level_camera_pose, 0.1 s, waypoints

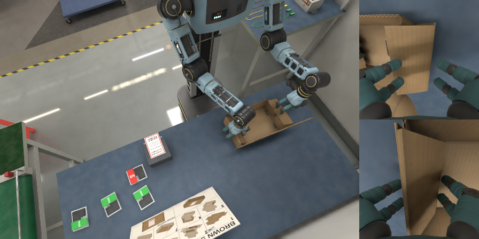R 218 976 337, -1 100 0, 93 0 38, 62, tips 19 -32 115, 19 47 131, -19 43 129, -19 -32 116. L 466 915 437, -22 97 -10, 90 25 36, 53, tips 19 35 117, 19 -35 118, -19 -35 118, -19 34 117. Base. Camera 1811, -6 92 40, 100 7 0
R555744334499600500593500538062t500500500i500500500m500500500r500500500 L616729359478597490590525536053t500500500i500500500m500500500r500500500 B500500500

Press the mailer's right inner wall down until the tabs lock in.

R555744334499600500593500538055i500492489m500500501r500499501 L616735359484598492591518537054t500500501i500499500
